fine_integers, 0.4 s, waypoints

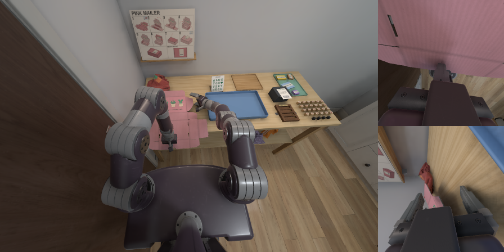R 724 -87 862, 72 59 -37, -16 -38 -91, 92. L 362 99 793, -4 0 -100, -2 -100 0, 0. Base. Camera 12 -5 1619, 52 -3 -85, -6 -100 0
72409,-8738,86219,-19015,6881,-6986,9240,36186,9865,79334,-31390,319,706,0,0,0,0

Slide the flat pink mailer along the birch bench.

72426,-7265,86354,-18935,6906,-6934,9240,36230,9869,79314,-31393,321,691,19,11,0,0
